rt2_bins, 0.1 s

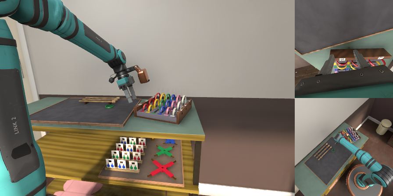R 507 -324 79, -12 -32 -94, 93 -36 0, 60. Camera -340 -292 314, 95 -13 -27, -14 -99 -3

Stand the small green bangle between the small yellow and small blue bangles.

0 136 139 127 117 131 137 115
